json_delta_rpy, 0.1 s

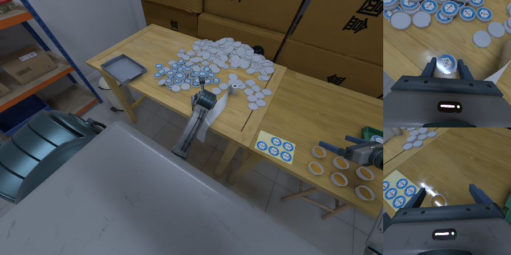R 655 -305 78, 56 54 -63, 71 -71 2, 110. L 596 294 16, 54 39 -74, 59 -81 0, 53. Camera 112 37 602, 45 30 -84, 55 -84 0

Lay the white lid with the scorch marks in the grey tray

{"left": {"position": {"x": -0.3, "y": 2.3, "z": 8.7}, "grip": 0.40}}
